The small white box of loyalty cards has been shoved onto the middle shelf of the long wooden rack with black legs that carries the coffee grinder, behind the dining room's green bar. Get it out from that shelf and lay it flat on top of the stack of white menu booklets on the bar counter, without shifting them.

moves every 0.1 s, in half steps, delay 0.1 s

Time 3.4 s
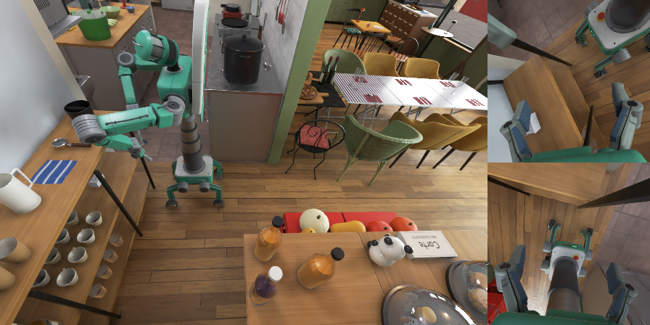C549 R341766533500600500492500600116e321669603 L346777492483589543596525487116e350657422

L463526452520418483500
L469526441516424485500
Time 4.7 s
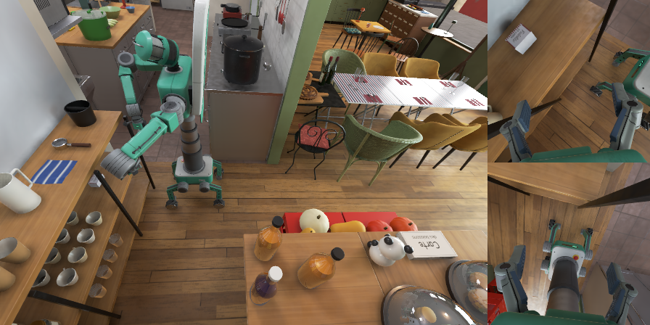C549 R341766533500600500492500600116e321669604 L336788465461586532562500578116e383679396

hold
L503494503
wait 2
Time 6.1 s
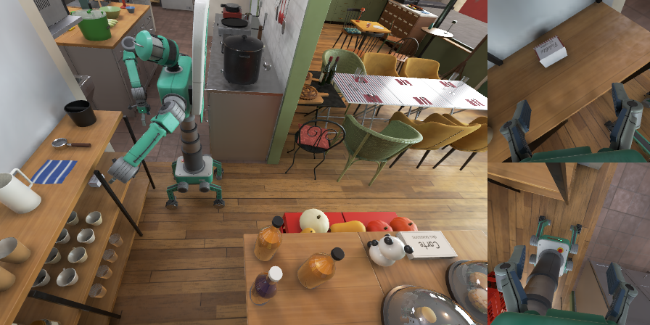C549 R341753566500600499492501600116e322654636 L305805469435573519531503595116e374706408

R503460605e541470610 L419540511507472519500
R503458608e554470614 L436530508504478516500
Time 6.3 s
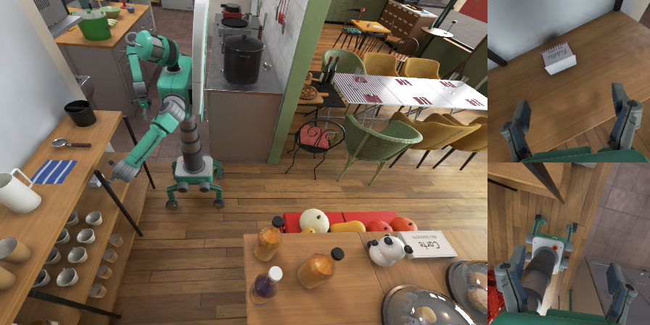C549 R341749577500600499492501600116e325651648 L295810470428568514520502598116e372714415

R503460608 L457520505503484511500
R503458608 L477506502503490506500
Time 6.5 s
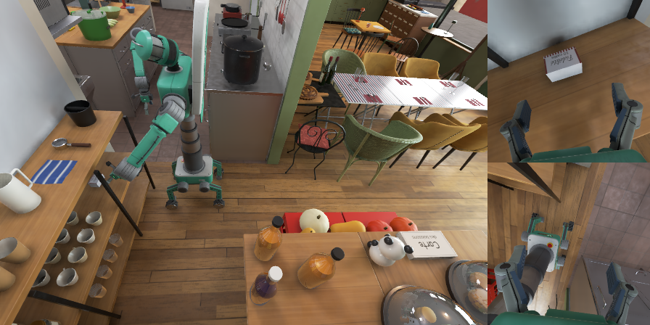C549 R341745588500600499492501600116e330648660 L288814471424564509512501599116e370720421

R503460605 L494500503
R503462599
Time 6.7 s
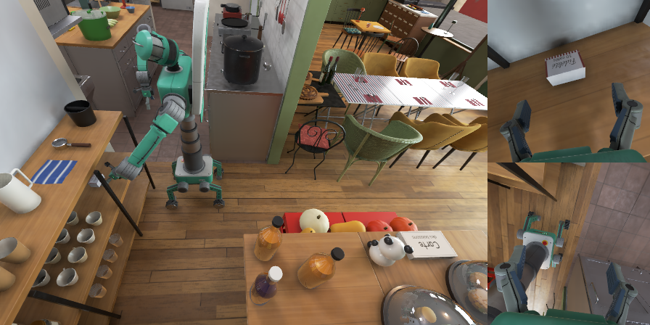C549 R342741598500600499492501600116e339645673 L285815472422562507508500600116e370723423

R501466588
R498474568
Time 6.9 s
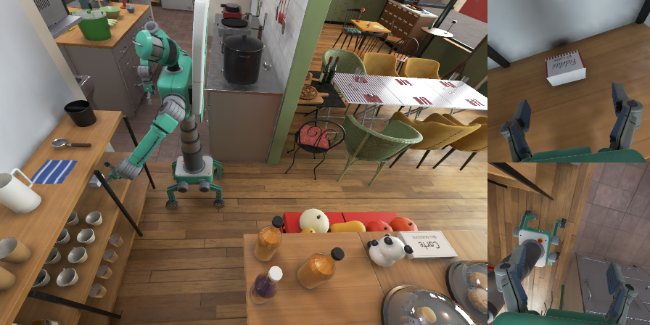C549 R342737609500600499492501600116e349644684 L285815472422562506508500600116e370723424

R498482547e550516544
R498490524
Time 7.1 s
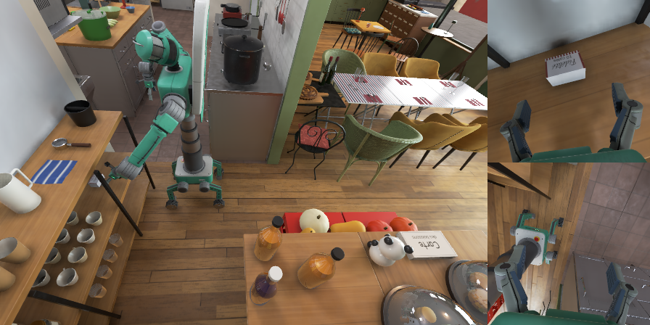C549 R342735616500600499492501600116e358645692 L285815472422562506508500600116e370723424

hold
R500496500501500499500
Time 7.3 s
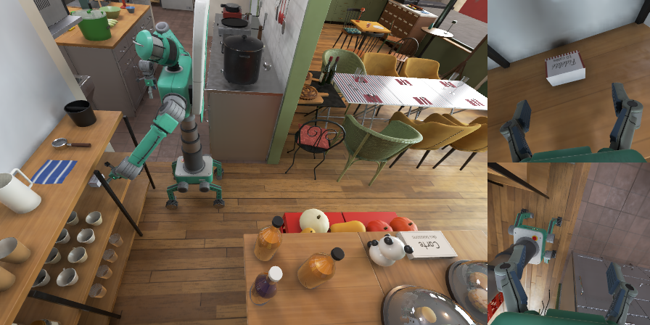C549 R342734619500600499492501600116e361647695 L285815472422562506508500600116e370723424

L501498499
hold
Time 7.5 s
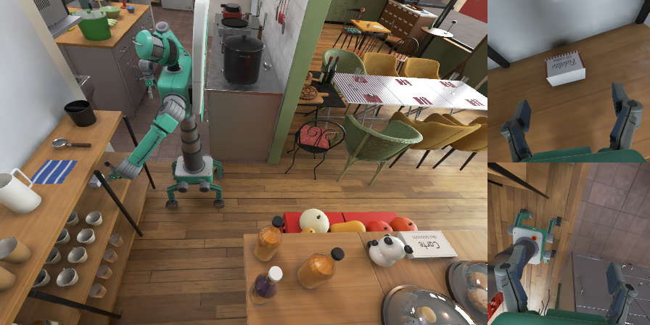C549 R341734619500600500492500600116e361647695 L285815472422562506508500600116e370723424

R503498500
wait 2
L500498497
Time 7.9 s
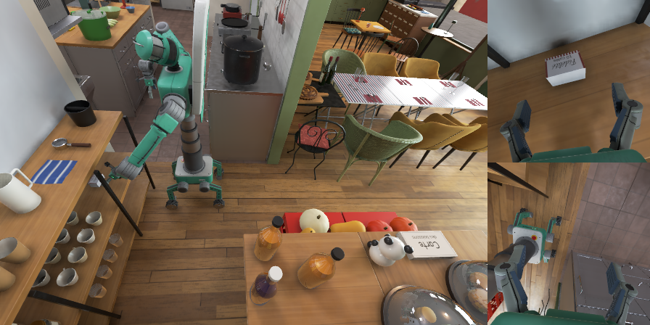C549 R341734619501600500492500600116e361647695 L285815472422562506508500600116e370723424

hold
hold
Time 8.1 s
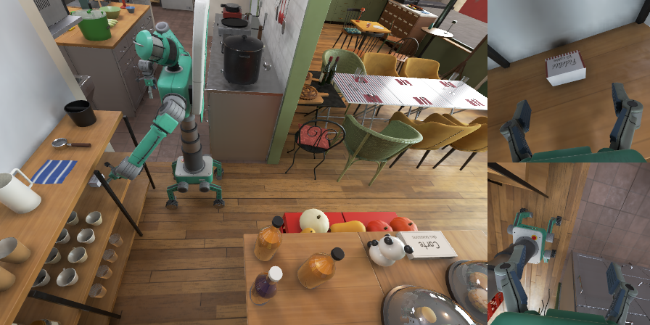C549 R341734619501600500492500600116e361647695 L285815471422562506508500600116e370723424

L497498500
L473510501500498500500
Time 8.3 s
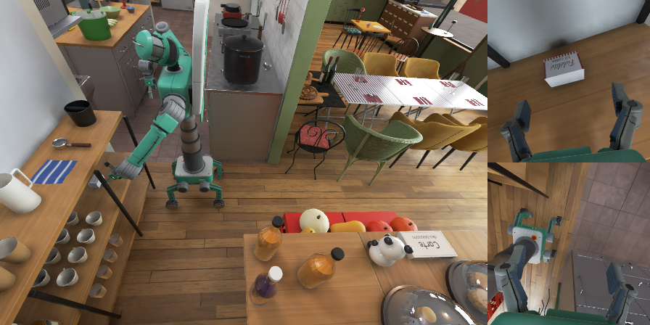C549 R341734619501600500492500600116e361647695 L285815471422562506508500600116e370723424

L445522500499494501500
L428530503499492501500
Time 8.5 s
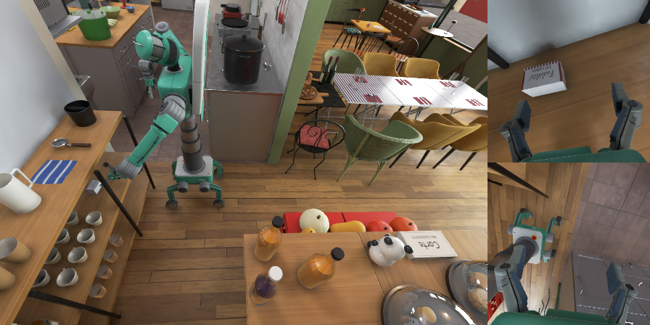C549 R342734619501600500492500600116e361647695 L281817471422562506507500600116e369724425

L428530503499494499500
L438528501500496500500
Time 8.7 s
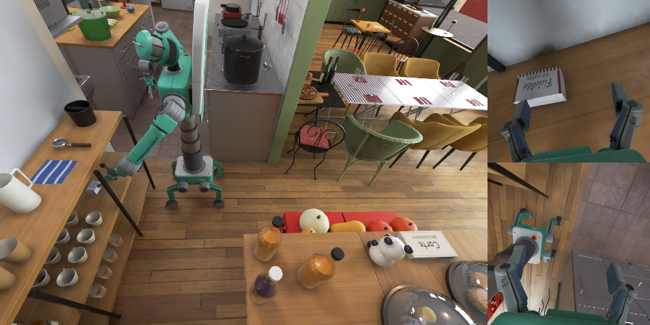C549 R341734619501600500492500600116e361647695 L273821472421562503504500600116e365727432

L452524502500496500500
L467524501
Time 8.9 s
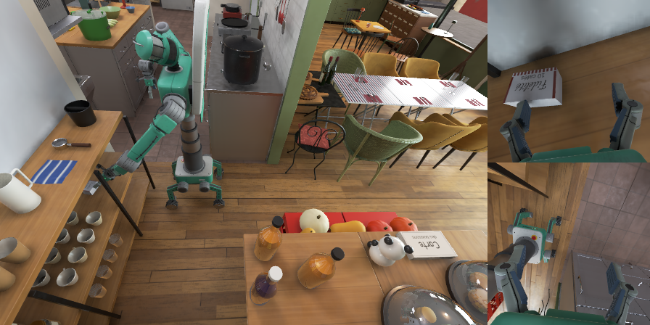C549 R341734620501600500492500600116e361647695 L267824472421562502503500600116e362729440

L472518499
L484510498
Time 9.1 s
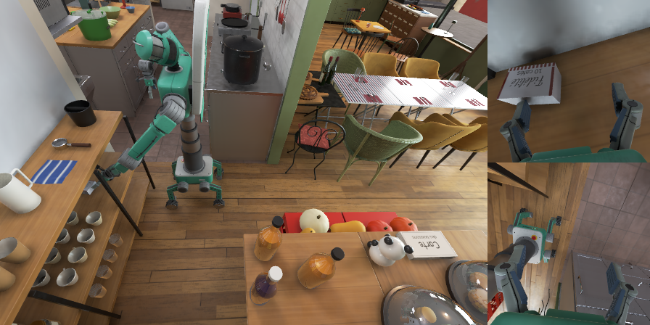C549 R341734620501600500492500600116e361647695 L263826472421562501502501600116e360731446

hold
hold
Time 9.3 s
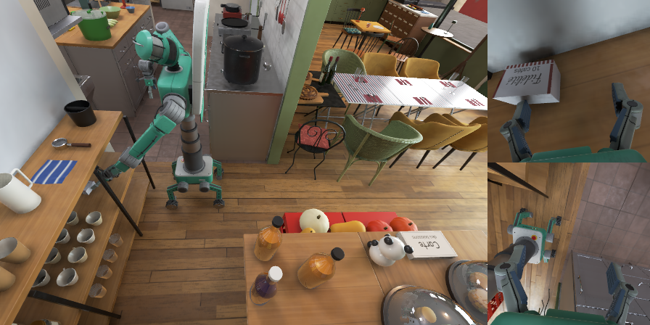C549 R341734620501600500492500600116e361647695 L262828472422562501502501600116e360733450

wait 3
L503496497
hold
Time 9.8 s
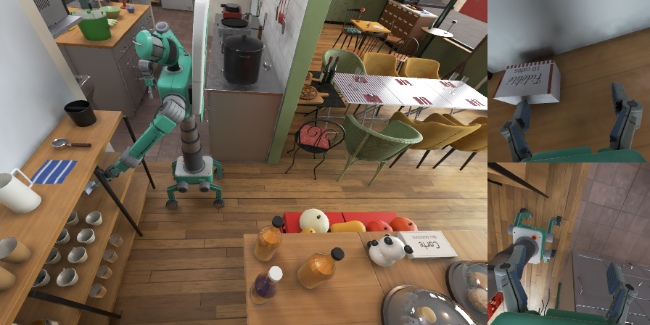C549 R341734620501600500492500600116e361647695 L262827472421562501502501600116e360733450

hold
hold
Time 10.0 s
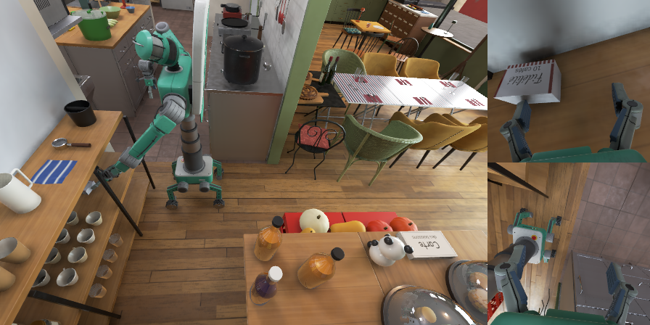C549 R341734620501600500492500600116e361647695 L262827472421562501502501600116e360732450

L528486492500504503500
L557474481501508507500
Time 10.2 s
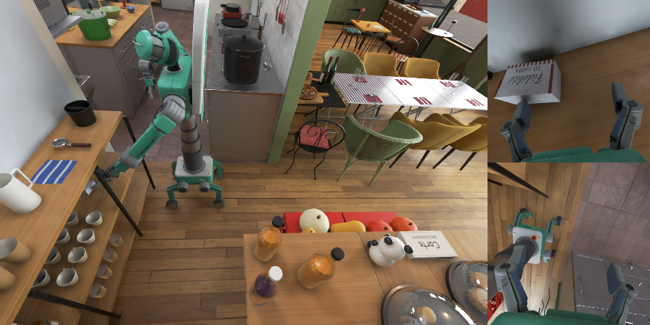C549 R341734620501600500492500600116e361647695 L262827472421562501502501600116e360732450

L580464471503510509500
L583460474504512510500
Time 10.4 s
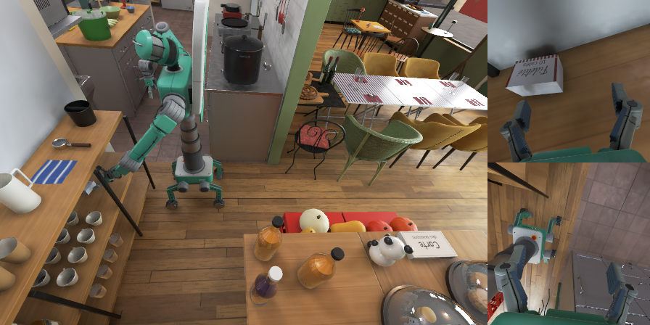C549 R341734620501600500492500600116e361647695 L269824469420560504505501600116e363731442

L581460475501514510500
L574464476501514510500
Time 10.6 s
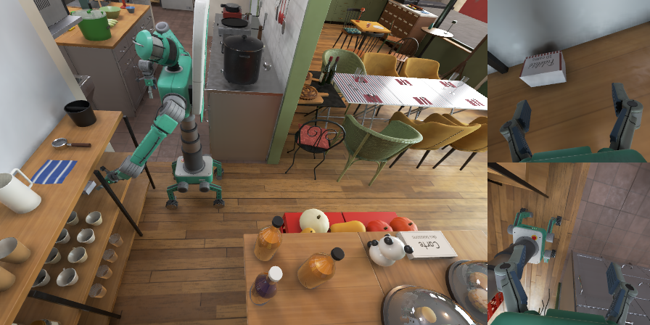C549 R341734619501600500492500600116e361647695 L278821467418557508509500600116e369729431

L558470480503510509500
L543480487503506506500
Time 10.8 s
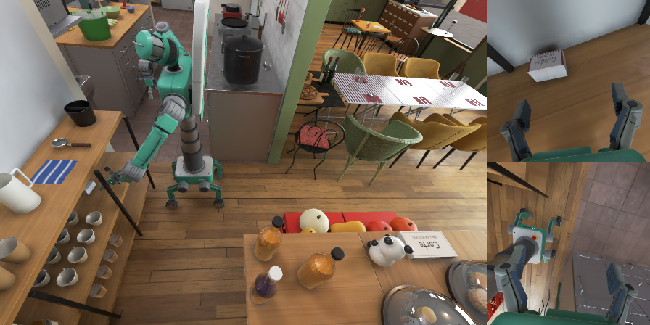C549 R341734619501600500492500600116e361647695 L285817464417555512514500599116e374727423

L521488493
L509494497
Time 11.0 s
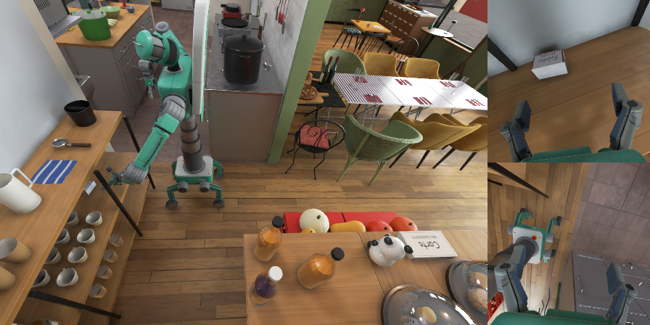C549 R341734619501600500492500600116e361647695 L289816463416553513516500599116e378726419

hold
hold
hold
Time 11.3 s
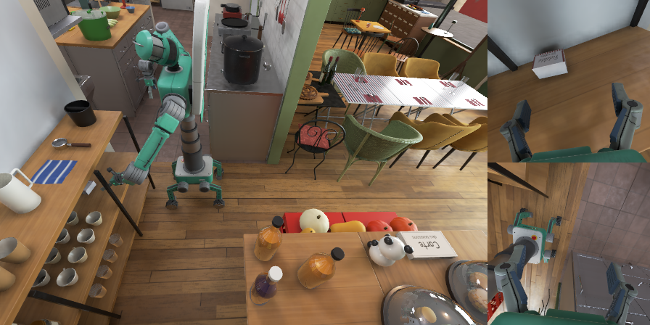C549 R341734619501600500492500600116e361647695 L289816463416553513516500599116e379725418

hold
L501498501
hold
L501498501
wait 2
B503498503
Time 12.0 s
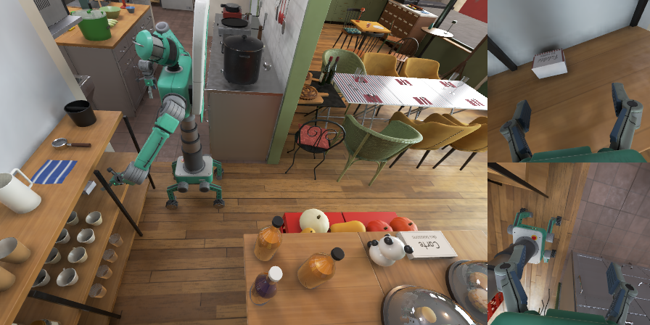C549 R341734619501600500492500600116e361647695 L289816463416553513516500599116e379725418

B512491511
B525481523
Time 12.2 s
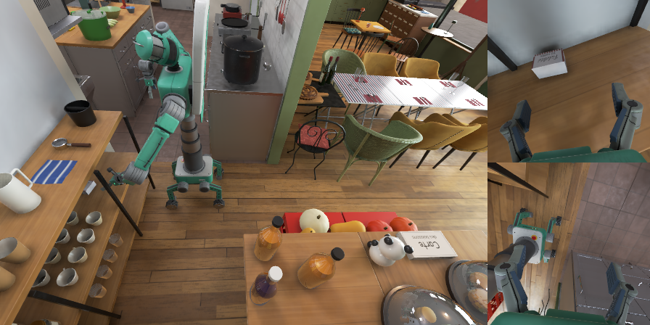C549 R341734619501600500492500600116e360647695 L289816463416553513515500599116e379725418

B537472533
B544467539
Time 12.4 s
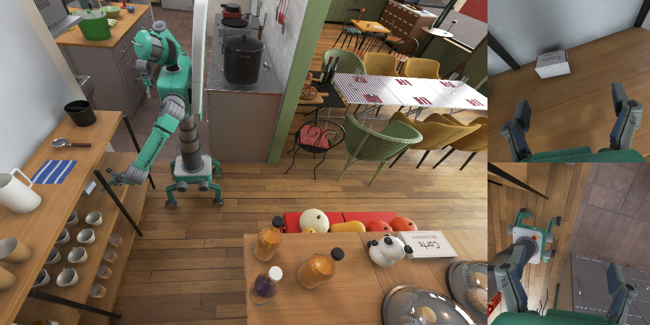C549 R335733619500600501489499599116e351647696 L287816461416553511513499599116e378725420

B546467540
B542470538
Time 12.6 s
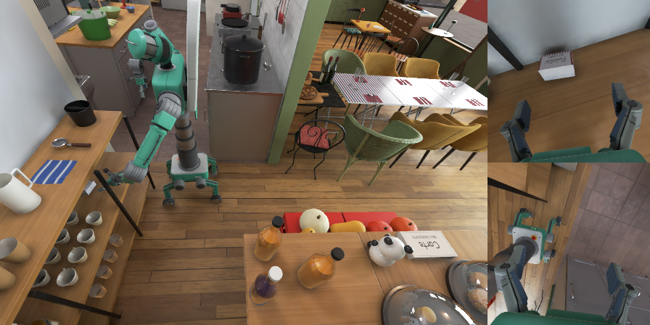C549 R321734621501600500484500599116e335648699 L282816461416553506507499600116e376725424

B533477530
B520487519
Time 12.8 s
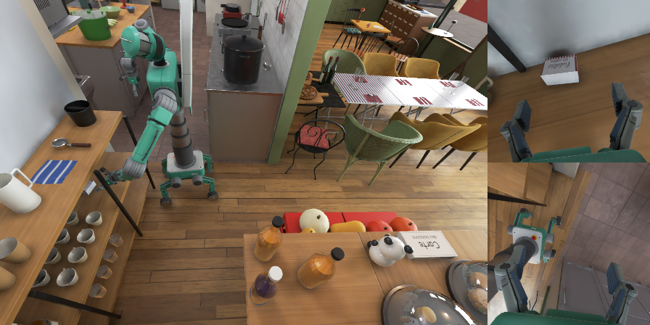C549 R307734622501600500478501598116e317647700 L278816460415553501502500600116e373725428

hold
hold
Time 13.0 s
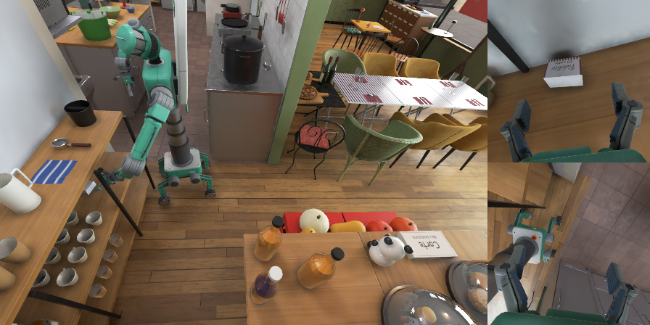C549 R299735622501600500475501597116e306647699 L275816459416554498498500600116e372725430

hold
hold
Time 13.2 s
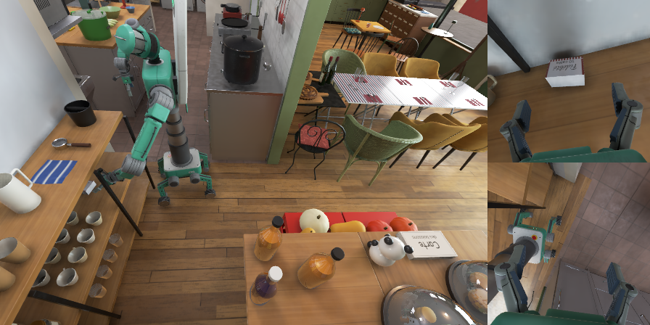C549 R300734621501600500475500597116e305646697 L276816458415553498498500600116e373725429

hold
hold
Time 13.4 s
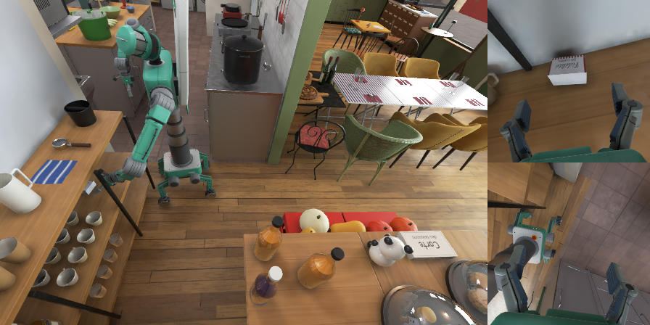C549 R301733619501600500475500597116e306647697 L276816457415553499498499600116e373725429

hold
hold
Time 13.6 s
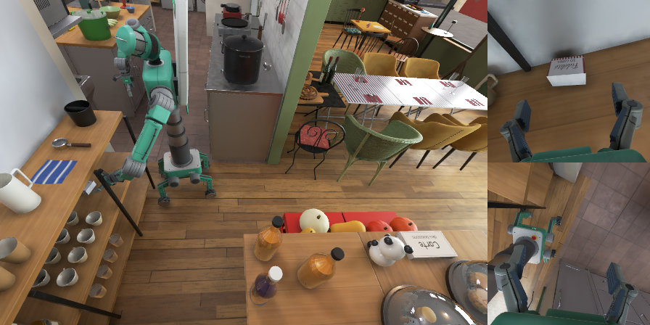C549 R300734620501600500475500597116e306647698 L276816457415553499498500600116e373725429

hold
hold
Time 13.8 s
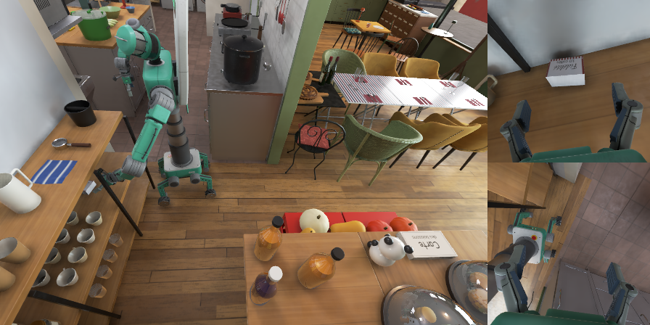C549 R300734621501600500475500597116e306647699 L276816458415553499498500600116e373725429

L473512496500502500500
L445526493
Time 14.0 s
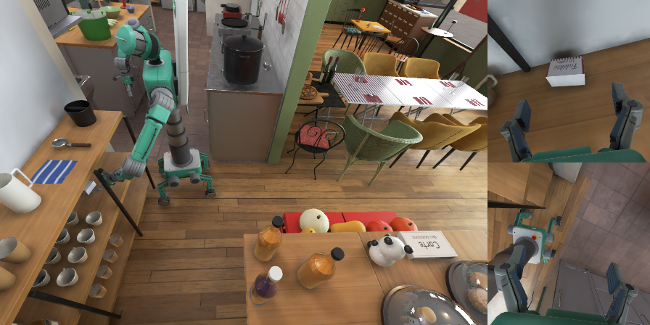C549 R300734621501600500475500597116e306647699 L276816458415553499498500600116e373725429

L426532494500504500500
L428532493500504500500
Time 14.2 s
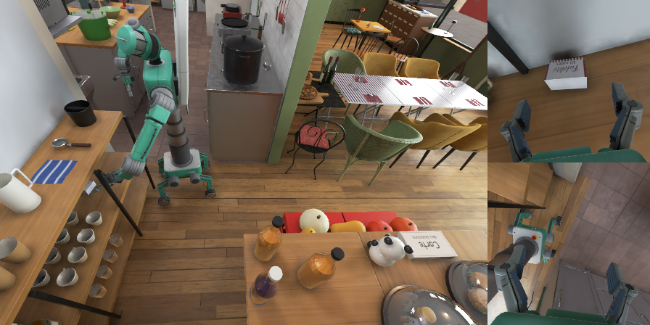C549 R300734621501600500475500597116e306647699 L270819457415553500499500600116e369728433

L439528495
L453522498
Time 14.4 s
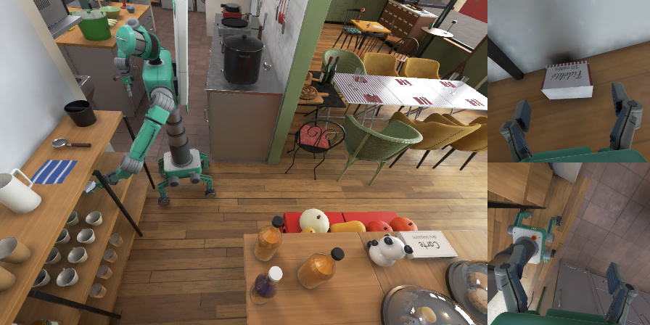C549 R300734621501600500475500597116e306647699 L262822456415553501501500600116e364731440

L461516499
L470512498499500498500
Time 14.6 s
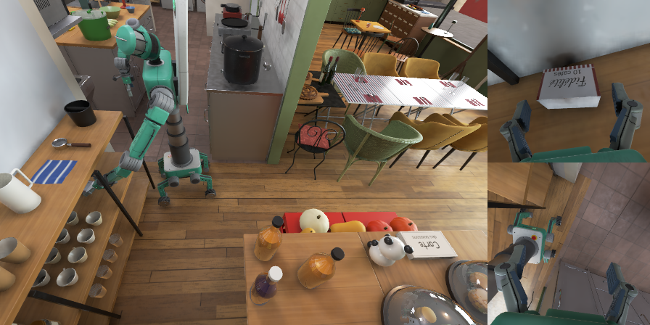C549 R300734621501600500475500597116e306647699 L257825456415553501501499600116e360734446

L483504499
hold
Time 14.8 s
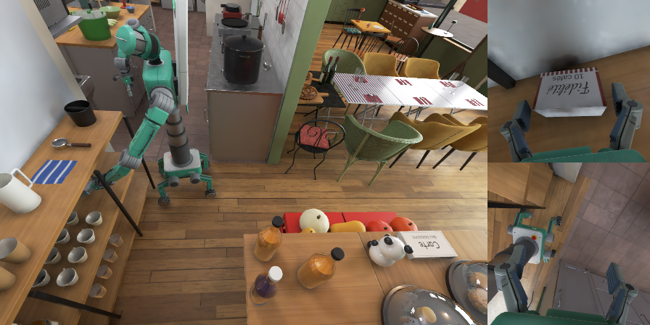C549 R300734621501600500475500597116e306647699 L254827456415553501501500600116e357735451

hold
hold
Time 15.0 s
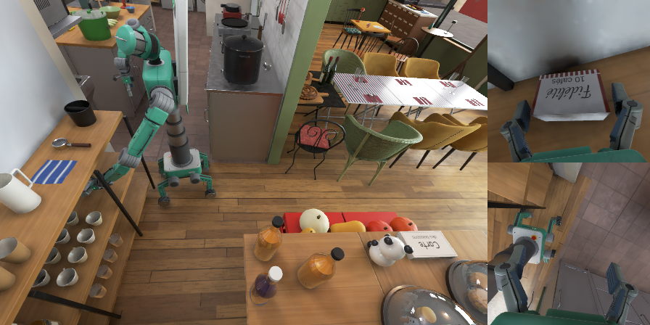C549 R300734621501600500475500597116e306647699 L253827456416554501501500600116e356736452

hold
hold
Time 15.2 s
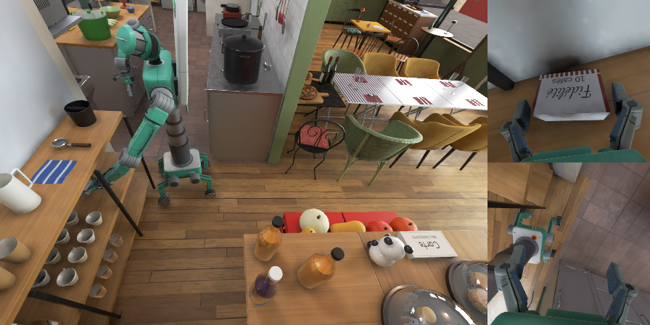C549 R300734621501600500475500597116e306647699 L253827456416554501501500600116e356736452

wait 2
L503496501501500502476
hold
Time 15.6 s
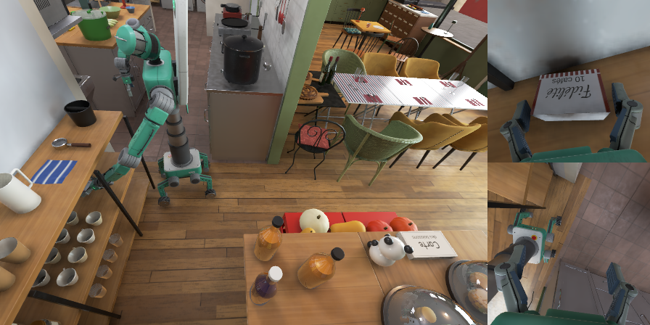C549 R300734621501600500475500597116e306647699 L253827456416554501501500600116e356736452

hold
hold
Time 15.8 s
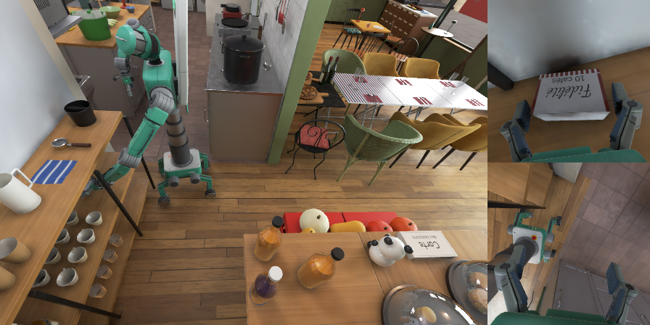C549 R300734621501600500475500597116e306647699 L253827456415553501501499600116e356736452

hold
hold
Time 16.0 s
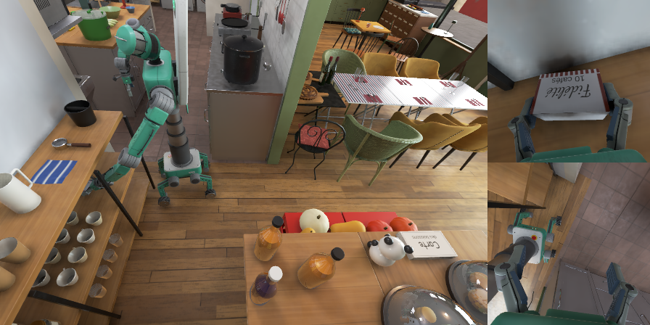C549 R300734621501600500475500597116e306647699 L253827456415553501501499600097e356736452

hold
hold
